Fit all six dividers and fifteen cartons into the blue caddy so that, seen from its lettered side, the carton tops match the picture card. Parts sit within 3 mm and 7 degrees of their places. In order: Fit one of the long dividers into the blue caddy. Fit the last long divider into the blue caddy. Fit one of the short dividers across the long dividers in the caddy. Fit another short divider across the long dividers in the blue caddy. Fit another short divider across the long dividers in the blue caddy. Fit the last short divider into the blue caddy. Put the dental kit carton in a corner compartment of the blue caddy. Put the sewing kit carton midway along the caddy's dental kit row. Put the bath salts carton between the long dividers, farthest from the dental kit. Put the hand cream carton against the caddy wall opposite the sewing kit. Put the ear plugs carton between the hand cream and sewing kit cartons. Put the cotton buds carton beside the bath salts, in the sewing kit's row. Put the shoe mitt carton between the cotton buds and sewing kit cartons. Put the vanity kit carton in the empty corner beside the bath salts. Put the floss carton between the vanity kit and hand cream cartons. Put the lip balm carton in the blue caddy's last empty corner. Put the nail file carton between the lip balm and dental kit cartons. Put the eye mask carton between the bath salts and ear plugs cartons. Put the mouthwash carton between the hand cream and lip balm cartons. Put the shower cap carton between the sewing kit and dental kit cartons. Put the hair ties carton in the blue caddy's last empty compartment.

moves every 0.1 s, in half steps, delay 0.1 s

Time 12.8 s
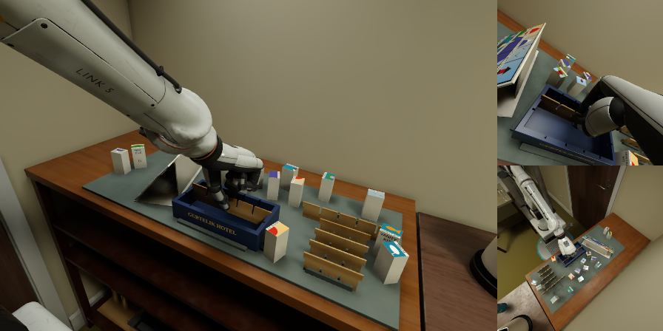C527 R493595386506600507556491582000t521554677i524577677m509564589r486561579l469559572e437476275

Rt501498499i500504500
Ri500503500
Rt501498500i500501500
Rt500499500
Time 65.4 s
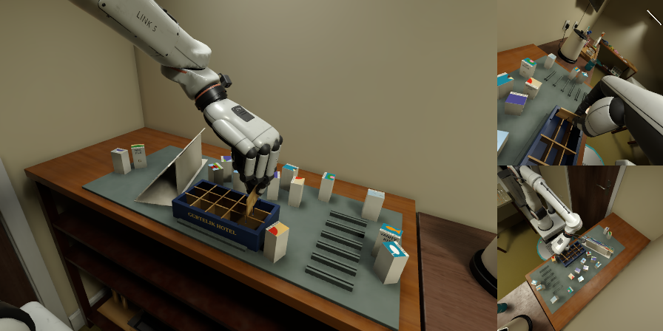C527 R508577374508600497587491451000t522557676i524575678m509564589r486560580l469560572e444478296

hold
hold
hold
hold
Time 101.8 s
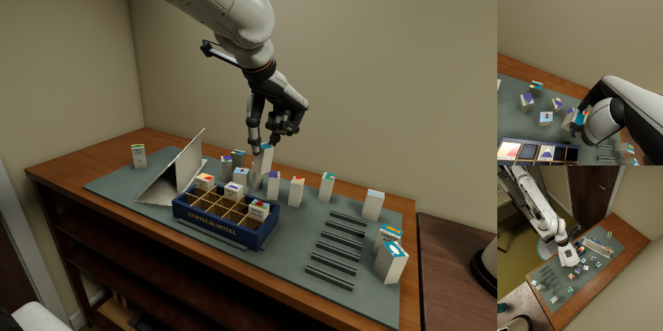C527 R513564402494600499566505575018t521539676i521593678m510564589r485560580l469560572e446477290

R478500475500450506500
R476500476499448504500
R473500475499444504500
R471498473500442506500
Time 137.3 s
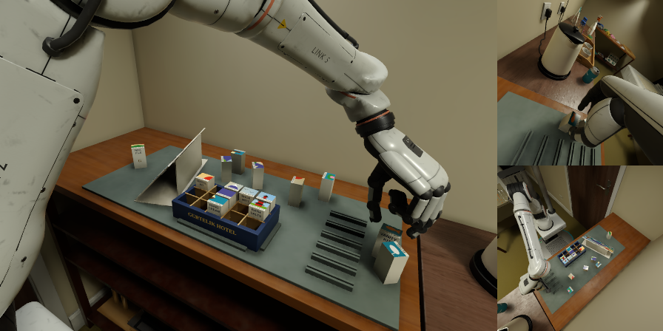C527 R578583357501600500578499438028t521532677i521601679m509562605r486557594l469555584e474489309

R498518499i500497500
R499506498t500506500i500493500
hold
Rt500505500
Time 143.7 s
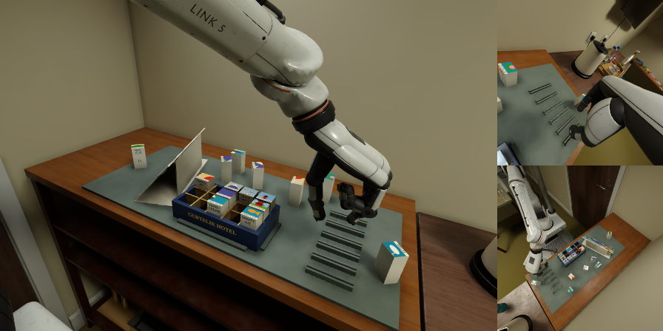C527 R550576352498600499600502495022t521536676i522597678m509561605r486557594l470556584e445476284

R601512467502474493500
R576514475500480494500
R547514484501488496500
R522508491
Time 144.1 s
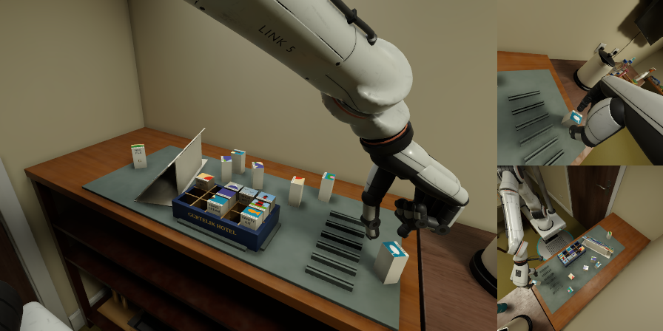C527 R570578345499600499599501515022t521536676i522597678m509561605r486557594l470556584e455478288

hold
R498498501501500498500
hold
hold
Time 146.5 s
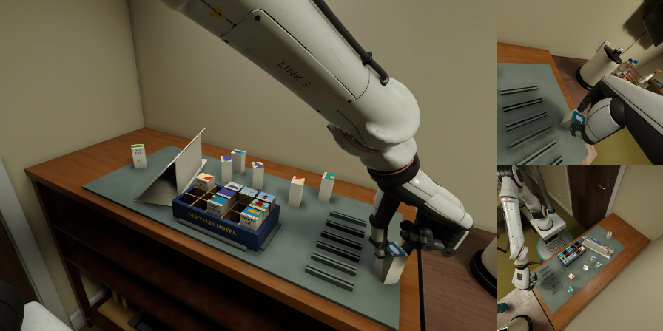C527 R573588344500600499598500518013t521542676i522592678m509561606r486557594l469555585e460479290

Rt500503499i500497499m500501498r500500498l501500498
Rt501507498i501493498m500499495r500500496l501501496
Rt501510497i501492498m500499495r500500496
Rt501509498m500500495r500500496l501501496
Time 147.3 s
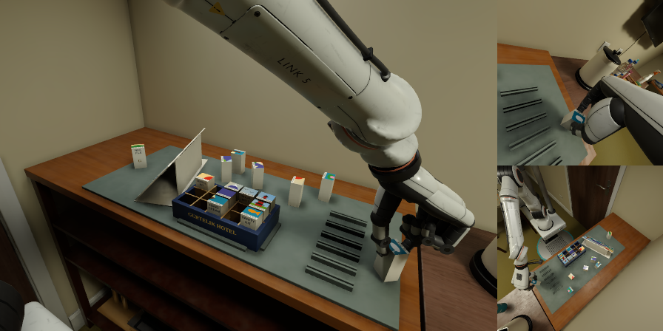C527 R574587344500600499598500518011t522543676i522590677m509562598r486557587l470557579e459479289

R467422510501524502500
R448420516501540502500m500500496r500501496l500501497
R433440520501552504500
R425462523503560503500m500501497r499501497l500501497
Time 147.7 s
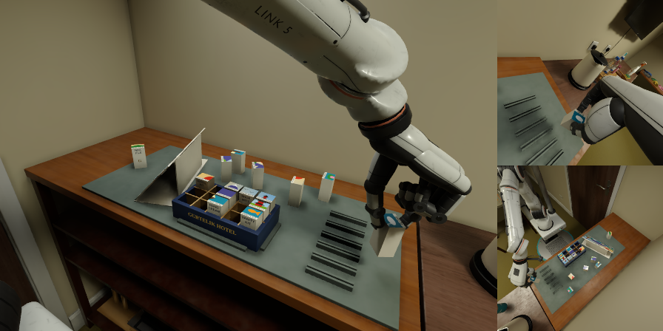C527 R569573346500600500600500504011t522543676i522590677m509561594r486558583l470558575e451477287

R423486523503562503500
R423496523501562504500m500502498r499502499
R423500523502562506500
R420502524504564505500
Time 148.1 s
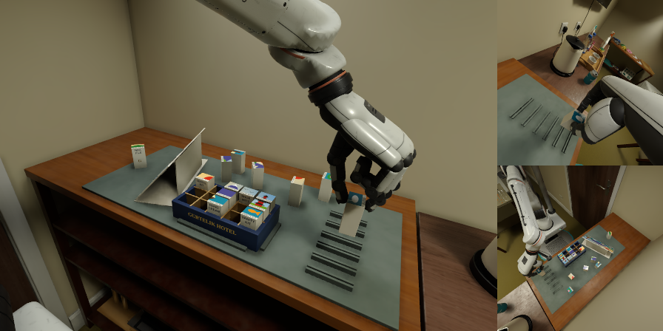C527 R553565351501600504592501460011t522543676i522590677m509562590r486558580l469559572e448477288

R421502522501562504500r500502499
R422502524501562504500
R422502524503562503500
R421502522503562503500
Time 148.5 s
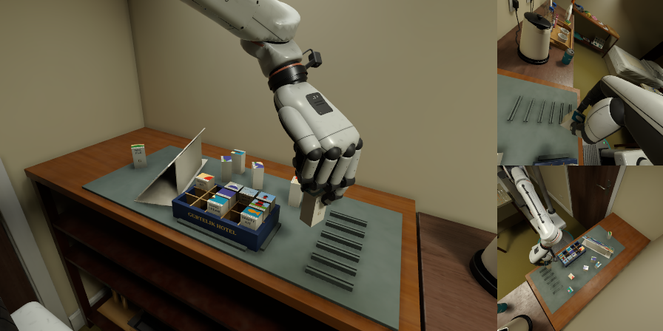C527 R534565357503600508559504419012t522543676i522590677m510564589r486561579l469559572e450478294

R421502522503564503500
R421502522504562501500
R422502524504562501500
R419502523502564501500
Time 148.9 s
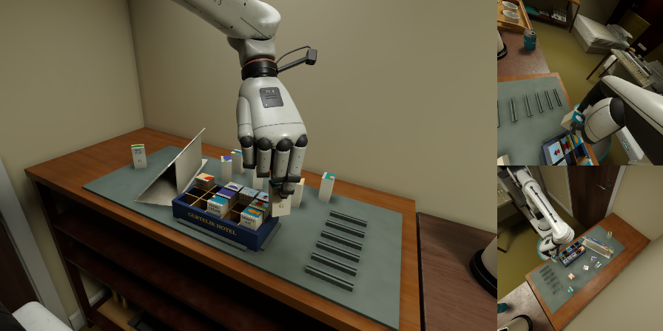C527 R519565361508599509521507402012t522543676i522590677m510564589r486561579l469559572e451479301

R423502521502560501500
R425500523504558499500
R439500519502550499500
R459500510501534502500
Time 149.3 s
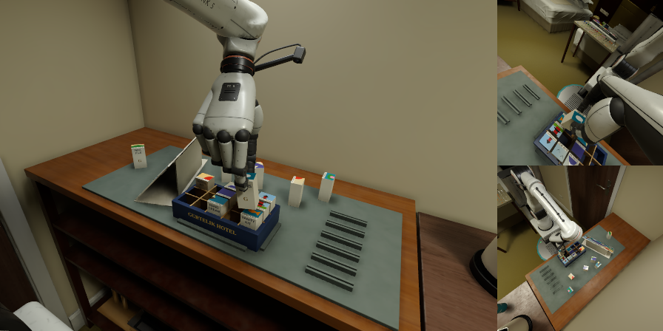C527 R501565367515599506470510405012t522543676i522590677m510564589r486561579l469559572e452481305

R476500505501518502500
R490500501502506501500
R498500499
hold
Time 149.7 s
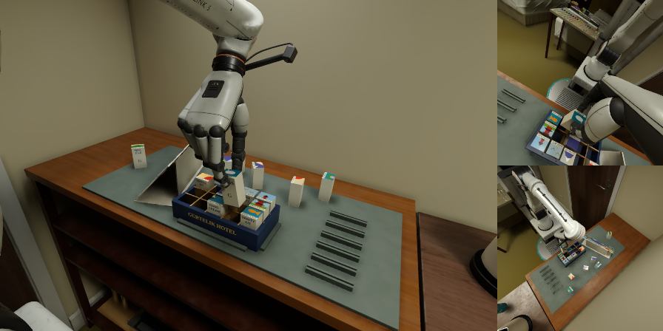C527 R495566369516599504455511411012t522543676i522590677m510564589r486561579l469559572e452481307

R501498498501500502500
hold
hold
hold
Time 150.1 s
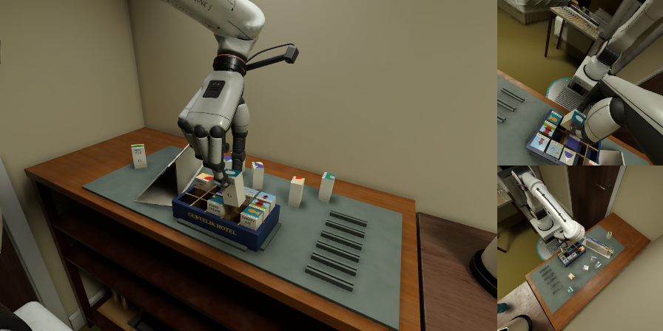C527 R495566369515599505455511411012t522543676i522590677m510564589r486561579l469559572e452481307

hold
R501500496
hold
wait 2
R499514498
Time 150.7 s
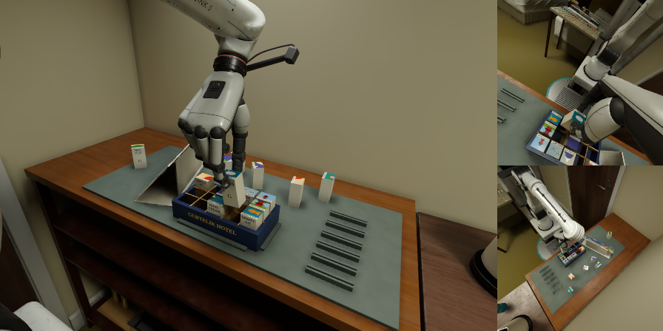C527 R495566369515599505455511411012t522543676i522590677m510564589r486561579l469559572e452481306

R500528500
R500536500
R499530498
R499522498
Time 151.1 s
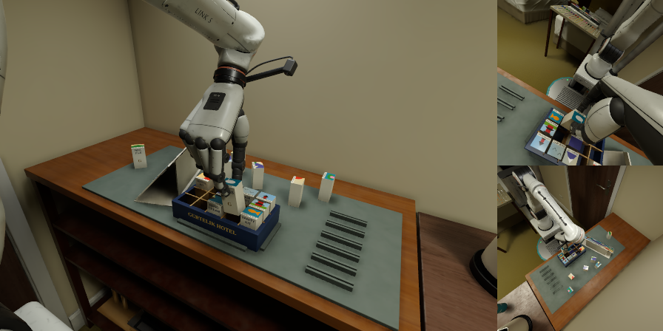C527 R495571369515599504455511411012t522543676i522590677m510564589r486561579l469559572e453482308

R499514498
R497506497
R496504495501498502500
R504508499499498509500
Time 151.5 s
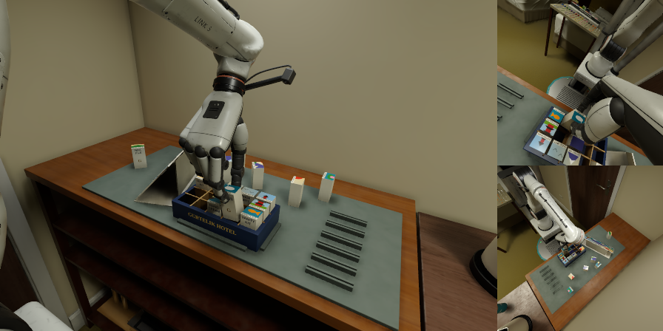C527 R495575369515599504455511411012t522543676i522590677m510564589r486561579l469559572e453482308

R515518502495500518500
R520532504494500521500
R516540504495500516500
R509538501497500509500
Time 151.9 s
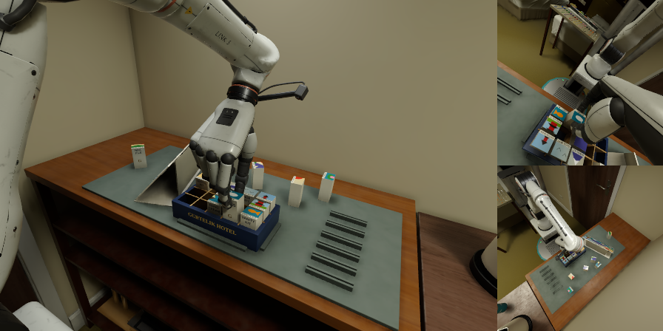C527 R497580369503600501455502411012t522543676i522590677m510564589r486561579l469559572e457485313

R504528499t500506499i501494499
R499516498t500502500i500498500
R499506496t500499500i500501500
R499502498t500499500
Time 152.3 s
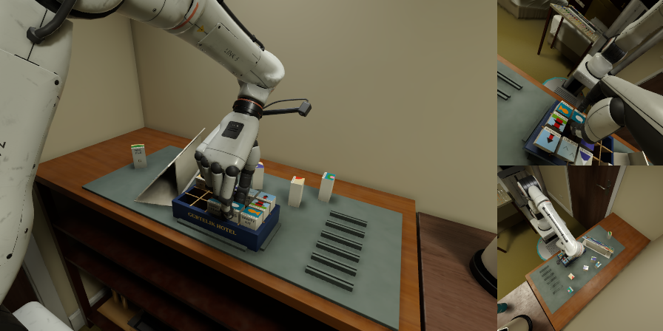C527 R497586370500600500455500411013t521543676i522591678m510564589r486561579l469559572e460488317

Rt500498500i500502500
R499498498t500498500i500502500
Rt500497500i500503500
Rt500497500m500500503r500499502l500499502
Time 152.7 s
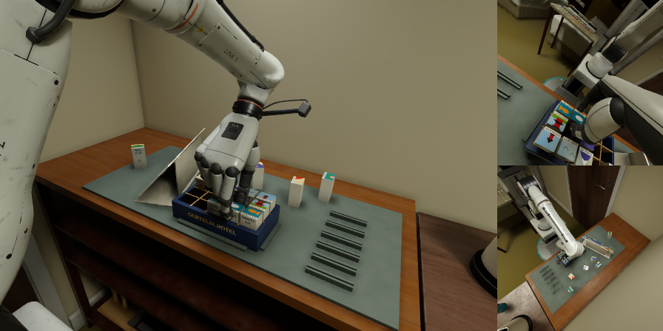C527 R497586370500600500455500411016t521541676i522593678m510564589r486561579l469559572e460488317

Rt500497500i500502500m500499508r500498506l500498505
Ri500502500m499499508r500495507
R499486498t500498500m499501506r500498508l501498508
R501472498m499502505l501500505
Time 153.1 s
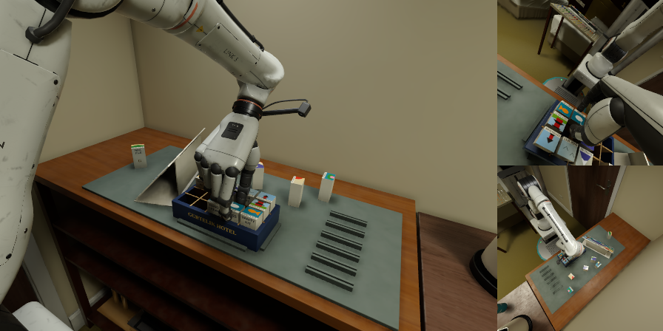C527 R497586370500600500455500411021t521537676i522596678m509563597r486557586l469557577e460488317

R510456505500492500500m500500503r500500506l500501504
R523450514498482501500m500500503r500500503l500500502
R544464528498466501500m500500503r500500503
R567484542500450500500i499500500m500500503r500500502l501499501
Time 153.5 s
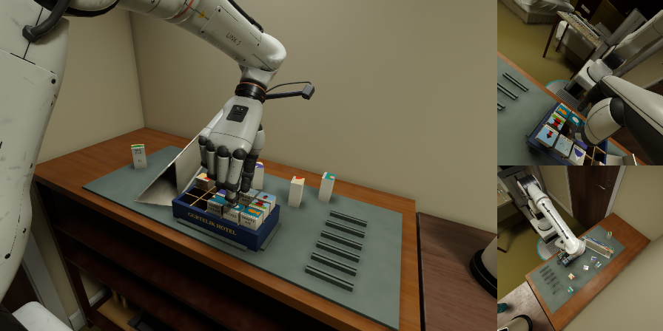C527 R501577372500600500463500407022t521537676i522597678m509563601r486557592l469557582e460487317

R581498553500440500500l501499501
R588500557499434498500m500499502l501499501
R588500557499434498500m500499502l501499501
R589500559501432498500l500500501
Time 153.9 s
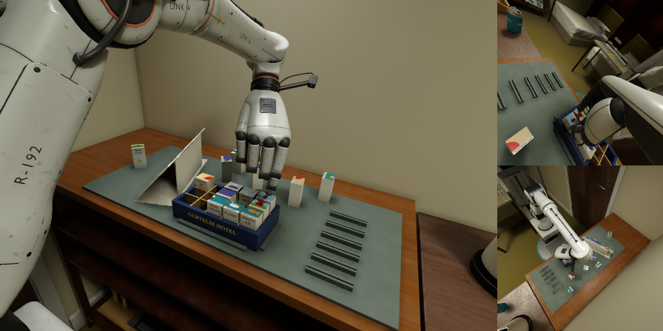C527 R519576383499600499508499400022t521536676i521597678m509562603r486557594l470556583e464494326

R587500559503434495500m500500502l500500501
R587498559503434495500
R588498557503434497500
R588498557505434496500
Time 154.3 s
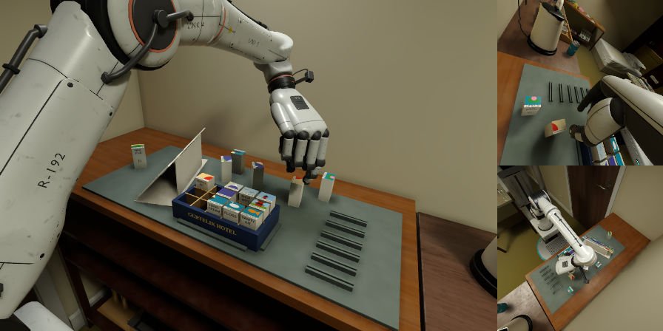C527 R535576395499600498549499413022t521536676i521597678m509562605r486557594l469556584e467500332

R586504555505436496500
R581510555505438496500
R563516542505452496500
R542514527505468496500
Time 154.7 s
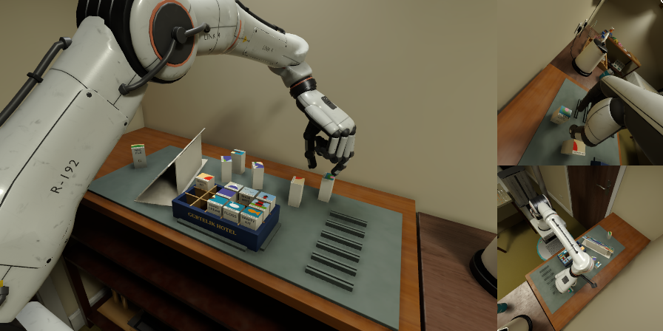C527 R554577407499600498584500445022t521536676i521597678m509562605r486557594l470556584e471503334

R521510514503482497500
hold
hold
hold
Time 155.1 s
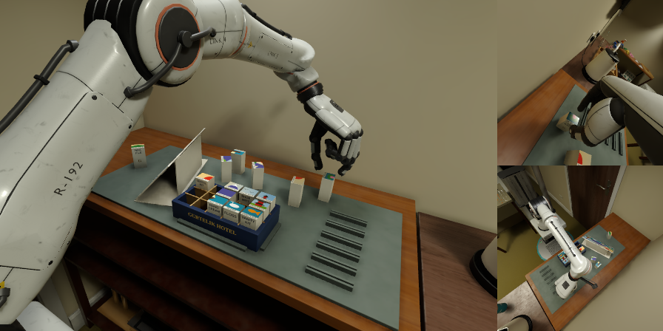C527 R560580411500600499591499459022t521536676i521597678m509562605r486557594l469556584e473504333

R502508499502502499500
R504520499502504501500
R502528499
R499530498t500502500i500497500
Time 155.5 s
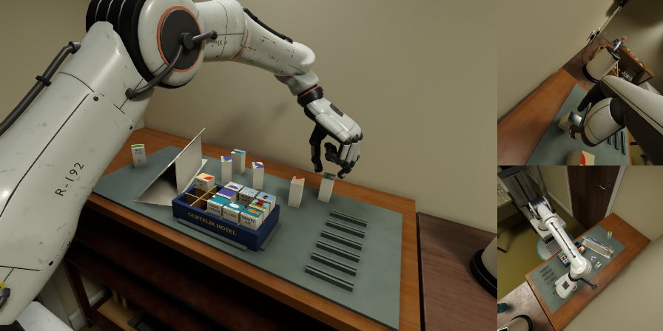C527 R560583411500600500590500457022t521536676i521597678m509562605r486557594l469556584e473504334

R499522498m500500499
R499514498t501506499i501493499m500500496r500501496l501500497
Rt500503500i500496500m499500500r499500500l501500500
R499500498t500503500i500496500m500500502r500500501
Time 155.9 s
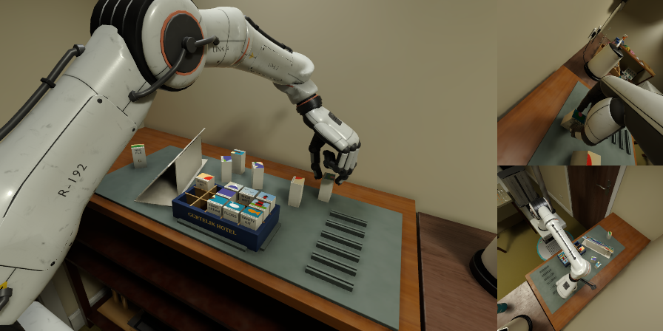C527 R560587411500600500590500457018t521539676i522594678m509562604r486557593l470556584e474505334

Ri500497501m500500503l500500502
Rt500503500i500496500
Ri500499500
Rt500501500i500497499
Rt500504499i500493498m500500497r500500497l500500498
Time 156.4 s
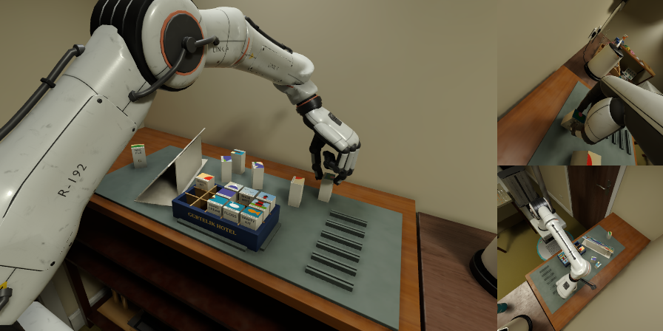C527 R560587411500600500590500457013t522542676i522591679m509562606r486557594l470556585e474505334

Rt500508498i501489497m500499495r500500496l501500496
Rr500500496l501501496
R499496498t501510498m500500495r500500496l501501496
R499484498m500500495r500500496l501501496
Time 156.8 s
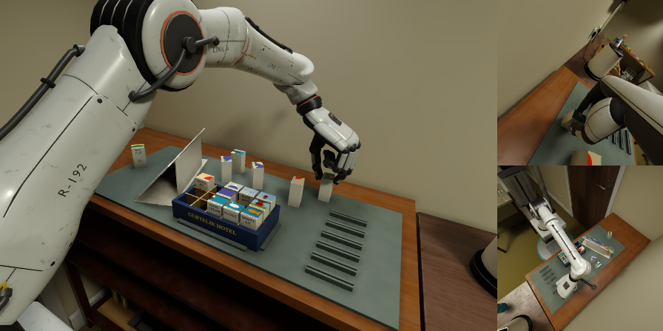C527 R560587411500600500590500457012t521542676i522588678m509561602r486557590l470556581e474505334

R497468497r500500496
R488444493500494500500m500500496r500501496l500501497
R472426490502486499500m500500496r500501496l500501497
R449420484502474501500
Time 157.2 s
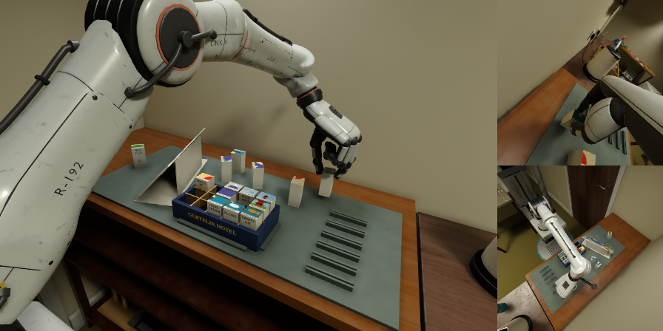C527 R559581411500600500591500458011t521542676i522588678m509562597r486557586l470557577e472503333

R428424478502466501500m500500496r499501496l500501497
R415432474505460503500
R403438471506454505500m500501497r499502498l500501498
R398452468506450505500
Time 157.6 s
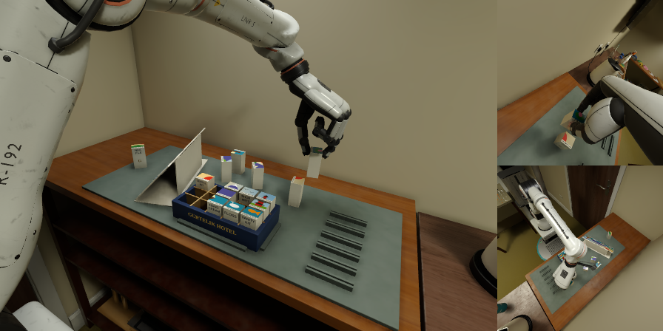C527 R548567407500600502597501477012t521542676i522588678m510562592r486558582l469558574e461488317

R394474467504446505500m500502498r500502499
R391490466504446507500
R392496468504446507500
R390498467502444508500
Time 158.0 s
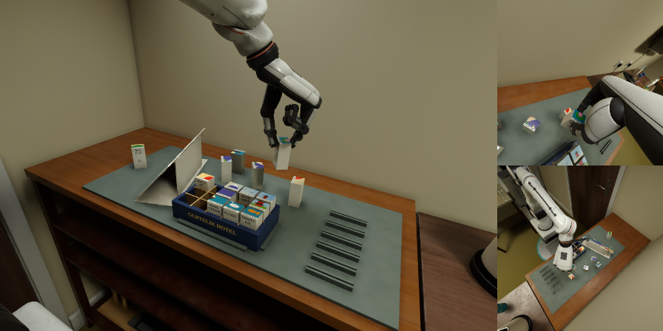C527 R522559400495600504598504521013t521542676i522588678m510564589r486560580l469559573e447478295

R391498466501446510500
R394502467501446510500
R392512468501444510500
R395528469501446510500
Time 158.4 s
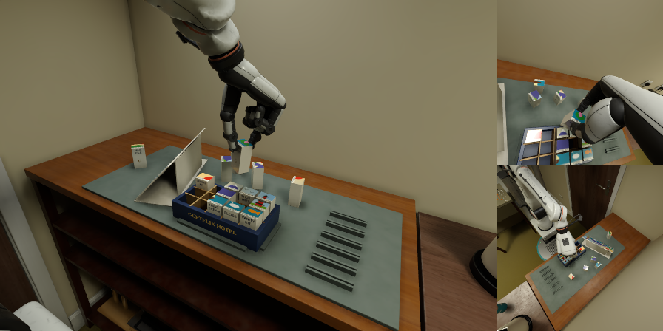C527 R498559393489599502580508559013t521542676i522588678m510564589r486560580l469559573e438476276

R400548472499448511500
R416552478499458509500
R440542483498470507500
R465524490500482506500
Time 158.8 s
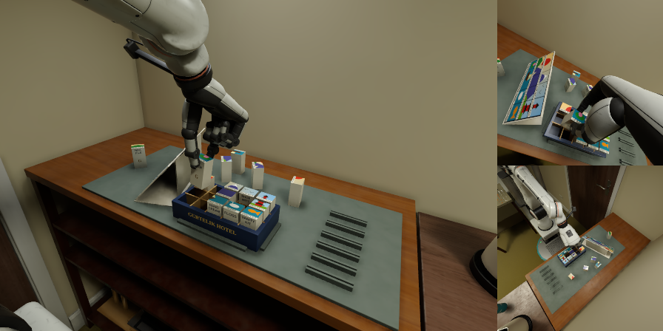C527 R478567387486599497555511583013t521542676i522588678m510564589r486560580l469559573e434477267

R486510496
hold
hold
hold
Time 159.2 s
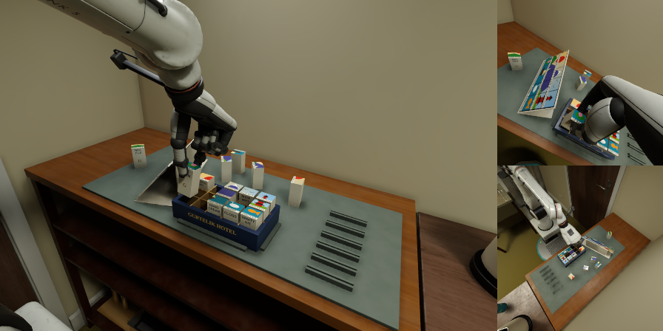C527 R471572385484598495545512588013t521542676i522588678m510564589r486560580l469559573e433477266

hold
R502500499
R502500501
hold
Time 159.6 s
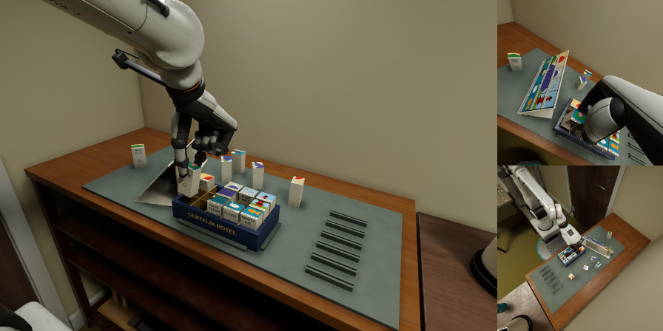C527 R471572385483598495545513588013t521542676i522588678m510564589r486560580l469559573e433477266

hold
hold
R500508500497498503500
R500518500495498504500
R502518499495498504500
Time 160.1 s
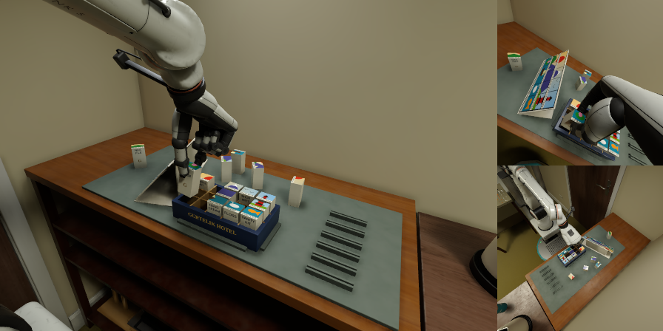C527 R471572386482598494544514589013t521542676i522588678m510564589r486560580l469559573e434477268

R502512499
R504508501
R504506501501502498500
R494510495505502488500
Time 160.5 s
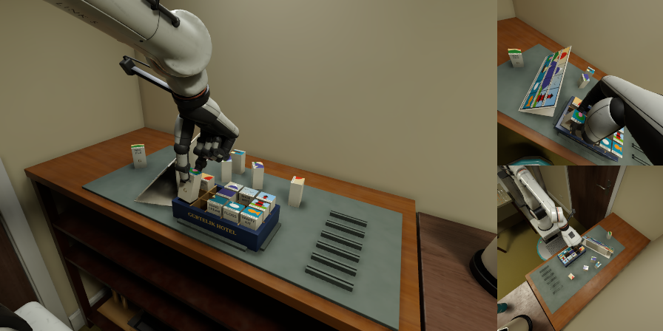C527 R472576386481598491543517589013t521542676i522588678m510564589r486560580l469559573e435476270

R483518493506500479500
R479530492508500477500
R481538493506500479500
R488536495505498488500
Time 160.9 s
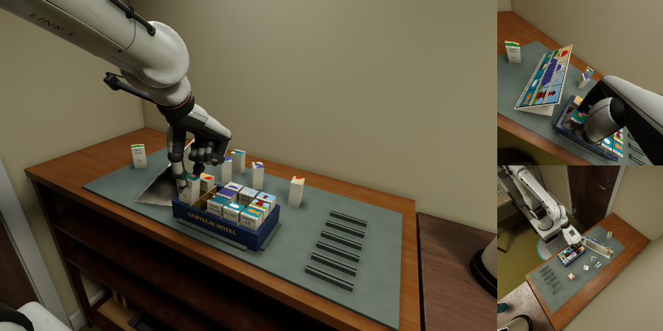C527 R470580385493600495546508589013t521542676i522588678m510564589r486560580l469559573e434477266

R496530499t500508498i501494499
R500518500t500503499i500498499
R500510500t500499500i500501500
Rt500498500
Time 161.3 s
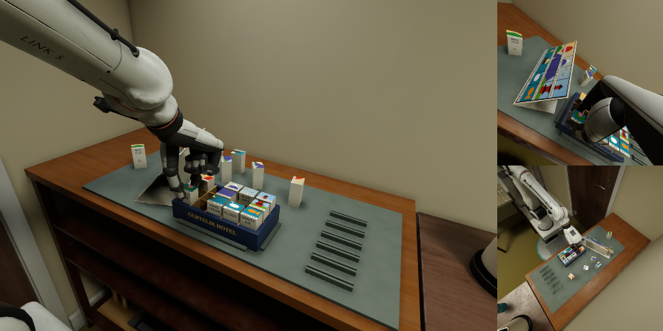C527 R469586385499600497545504589013t521542676i522589678m510564589r486560580l469559573e435477266

Rt500498500i500501500
Rt500498500i500502500
Rt501495500i500506500m500499502r500499502l500499502
Rm500500503r500498506l500498505
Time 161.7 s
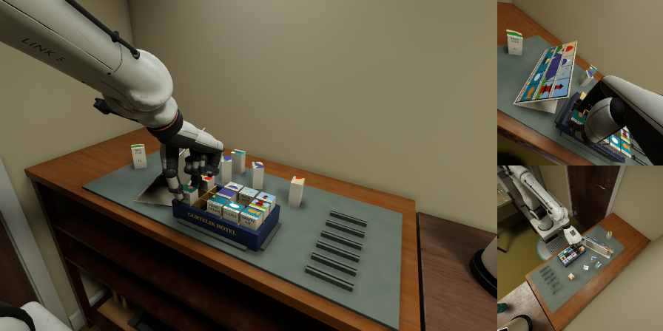C527 R469587385498600497545504589016t521540676i522591678m510564589r486560580l469559573e435477266

Rt500498500m499498510r500498505l500498504
R501492498m499500508r500498510l501498508
R500480500m499501507r500499507
R495460506t500496500i500504500m500502505r500499506l501499506
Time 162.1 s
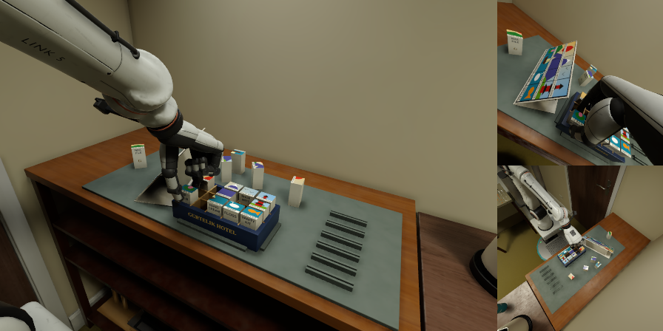C527 R469587385498600497545504589022t521536676i522597678m509562597r486558587l469557578e435477266

R488438514500504500500m500500503r500500503
R471428530500510500500m500500503
R451432552500518500500m500500502
R438452571500524500500m500500502
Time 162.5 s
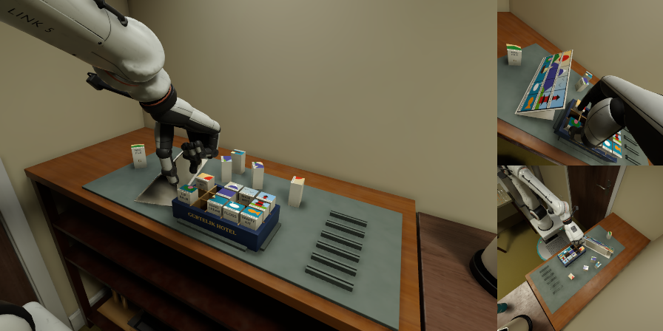C527 R466575389498600498549503587028t521532676i522600678m509563602r486557593l470556584e435477263

R429476582500528500500m500499502l500500501
R424494586499530498500
R422500588499530498500m500499502
R424502586502530499500
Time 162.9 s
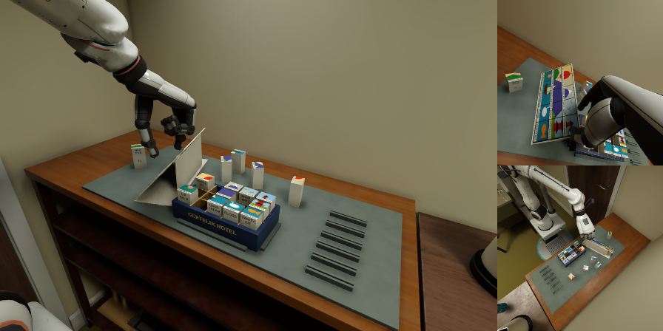C527 R453568403499600498564502577028t521532676i522601678m509563604r486557593l469556584e439476279

R426504585502530499500
R425506583502528499500
R426516585502528499500
R427530583502528499500
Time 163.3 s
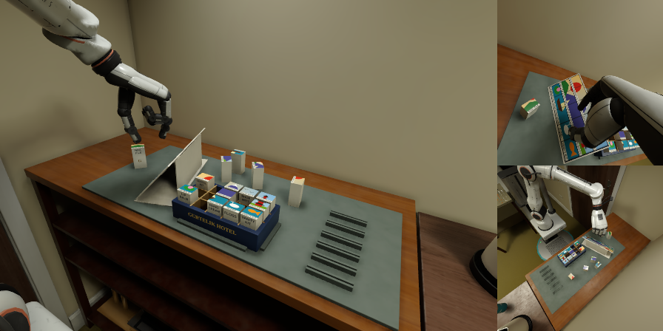C527 R434568425500600499582500558028t521532676i522601678m509562605r486557594l469556585e433480304

R432550577502528499500
R443554566502524499500
R461544545500514500500
R480524525501508502500
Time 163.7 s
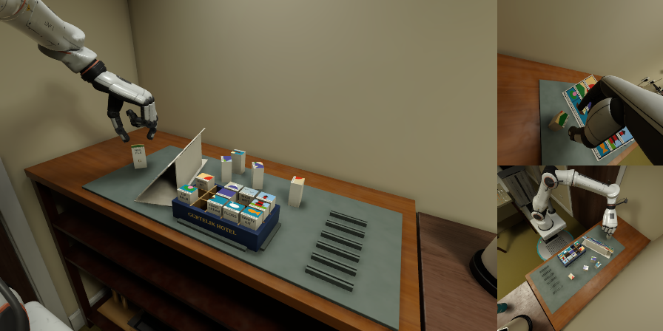C527 R419577442501600500592499539028t521532676i522601678m509562605r486557594l469556585e422493329

R494508508
hold
hold
hold
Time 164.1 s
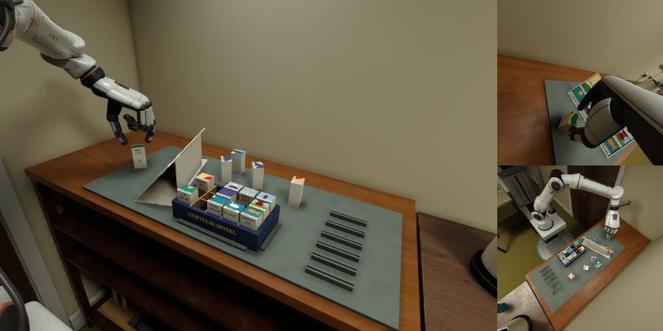C527 R416581446501600499594499535028t521532676i522601678m509562605r486557594l469556585e420497334

hold
R501496496
hold
hold
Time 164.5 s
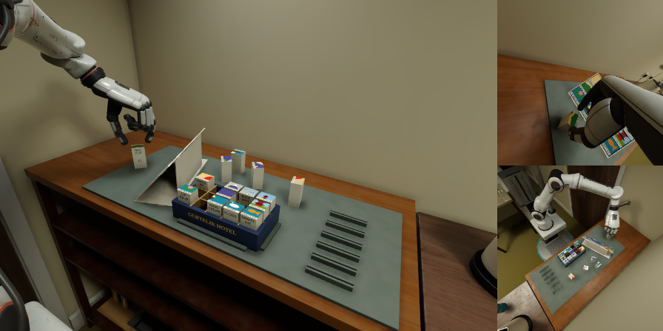C527 R416581446501600500593500536028t521532676i522601678m509562605r486557594l469556585e420497333

hold
R502502499502496499500
R502510499
R502520499501496502500
R501528498t500502500i500497500
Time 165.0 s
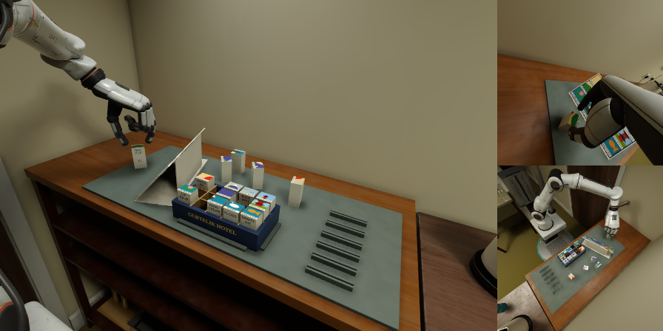C527 R416582446501600500593499537028t521532676i522601678m509562605r486557594l469556585e420497333

R503524497500500500500t500503500l501500499
R501514498t500507499i500493499m500500496r500500497l501500497
Rt500503500i499496500m500500501r500500501l501500500
Rt500503500i499496500m500500501r500500501l500500501
